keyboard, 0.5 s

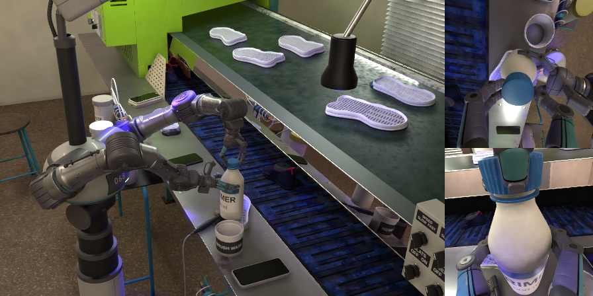R 33 784 1334, 90 28 34, 35 -1 -94, 61, tips 0 -35 96, 8 38 97, -8 37 97. L 36 714 1334, 0 100 0, -90 0 -44, 29, tips 0 20 95, 8 -20 96, -8 -21 96. Camera 1721, 0 45 89, 100 -1 0

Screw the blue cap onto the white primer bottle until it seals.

R> e2 x15 L> z5 thumb 0 24 9 index 0 -21 7 middle 0 -21 8
